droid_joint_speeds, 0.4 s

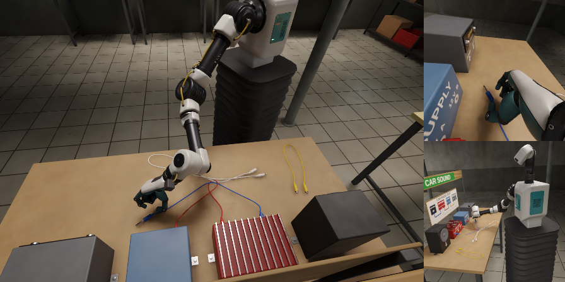R joints 5 47 64 1 -75 136, 325 -740 54, 35 -33 -88, -69 -72 0, 20, tips 17 23 107, 17 71 107, 6 44 74, -10 40 66, -22 39 60. Torso joints 444. Base. Camera 657 -738 716, -55 39 -74, 55 84 3

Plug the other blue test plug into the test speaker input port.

[0.10, -0.05, -0.31, -0.06, 0.21, 0.00, 0.79, 0.000, 0.000, 0.000, 0.000, 0.000, 0.000, 0.000, 0.000, 0.000, 0.000, 0.000, 0.000, 0.000, 0.000, 0.000, 0.000, 0.000, 0.000, 0.000]
